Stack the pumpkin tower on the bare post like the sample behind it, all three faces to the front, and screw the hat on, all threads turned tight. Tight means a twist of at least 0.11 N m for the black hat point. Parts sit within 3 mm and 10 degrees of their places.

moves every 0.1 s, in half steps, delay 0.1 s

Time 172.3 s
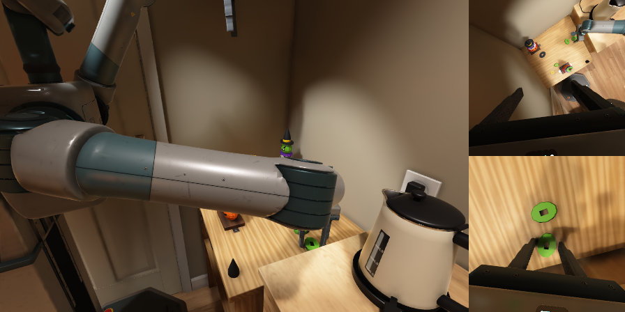C522 R564648394500600500600500490060e524548325 L501473482507600499491500400128e431443441

hold
hold
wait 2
R492470504
R484440508500496500500
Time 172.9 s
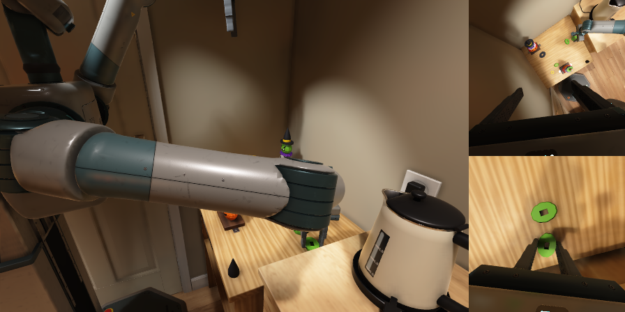C522 R564648394501600500600499490046e524548325 L501473482507600499491500400128e431443441

R466404519500490500500
R446382529502480501500
R425372539502474501500e506428495
R413372545502468501500 Le508506509
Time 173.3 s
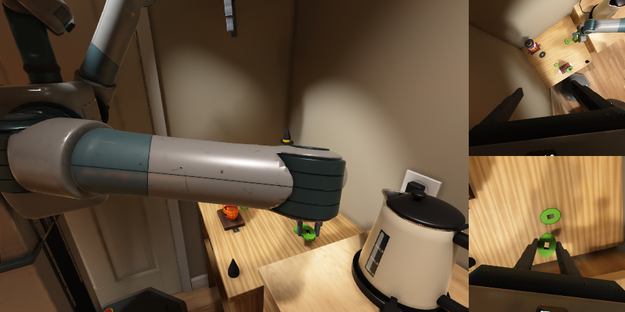C522 R559634397501600501600499496046e525542322 L501473482507600499491500400128e431443441

R404378550502466501500
R399382554502464501500
R394386558500464503500
R391388558500464503500
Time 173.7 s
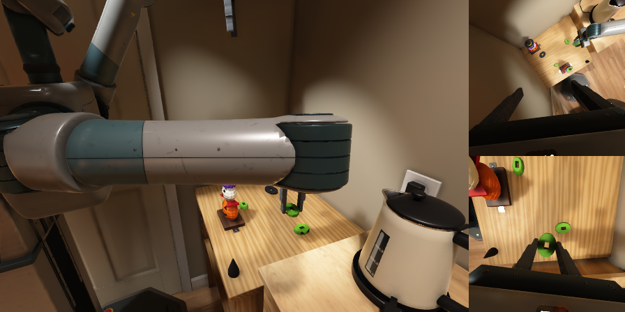C522 R545615405501600502599499514046e525530322 L501473482507600499491500400128e431443441

R389390561499468502500
R386392562499474502500
R386394562497484500500
R385398563
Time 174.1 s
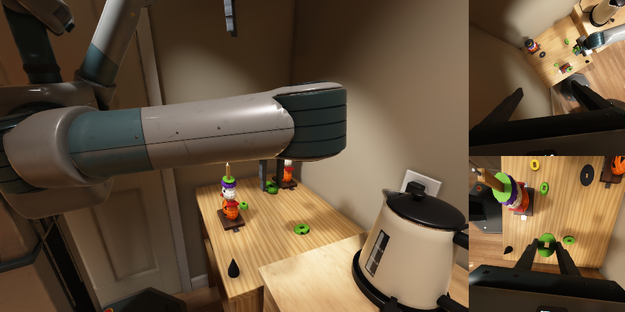C522 R528598414500600502595499530046e525521327 L501473482507600499491500400128e431443441

R381404565497496500500
R379414567e484438588
R379430564
R383450559498500499500
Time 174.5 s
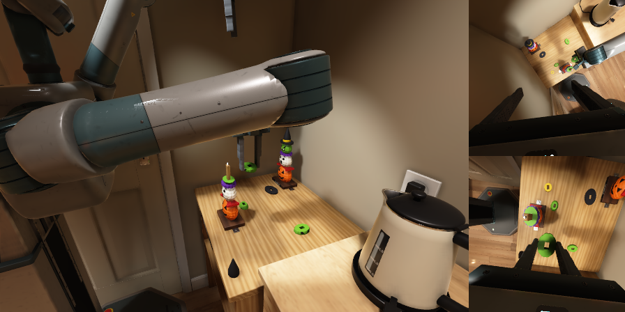C522 R510584424500600501594500533046e523511339 L501473482507600499491500400128e431443441

R397474547
R418494536
R447504520
R470504510
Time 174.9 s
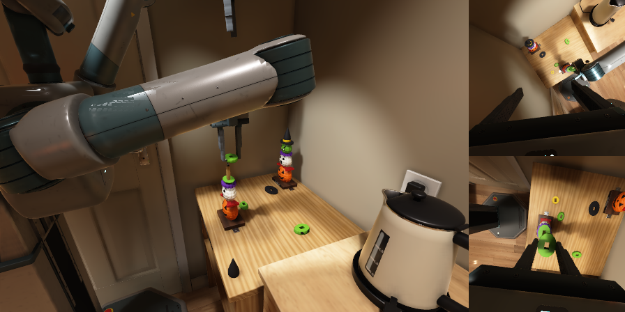C522 R495580432501600500594499533046e521505351 L501473483507600499491500400128e431443441

hold
R494500501
hold
hold
hold
